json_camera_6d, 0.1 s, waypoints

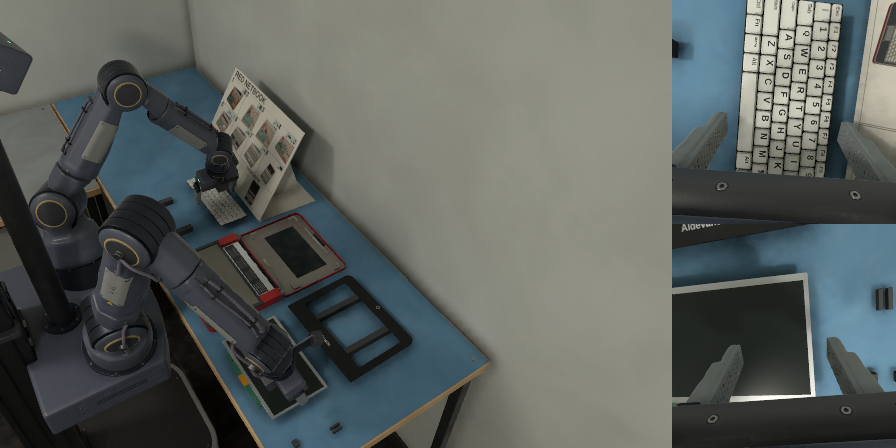R -94 339 1222, 13 52 84, 56 66 -50, 76. L -362 -90 1717, -23 50 84, 82 -36 45, 100. Base. Camera 1160, 5 -73 -68
{"right": {"position": [-0.094, 0.339, 1.222], "rotation": [0.816, -0.540, 0.206, 0.562, 0.659, -0.501], "gripper": 0.076}, "left": {"position": [-0.362, -0.090, 1.717], "rotation": [-0.525, -0.788, 0.322, 0.818, -0.363, 0.446], "gripper": 0.100}, "base": [0.000, 0.000, 0.000]}

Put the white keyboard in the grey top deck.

{"right": {"position": [-0.094, 0.339, 1.222], "rotation": [0.816, -0.540, 0.206, 0.562, 0.659, -0.500], "gripper": 0.076}, "left": {"position": [-0.362, -0.090, 1.717], "rotation": [-0.520, -0.790, 0.325, 0.824, -0.363, 0.436], "gripper": 0.075}, "base": [0.000, 0.000, -0.001]}
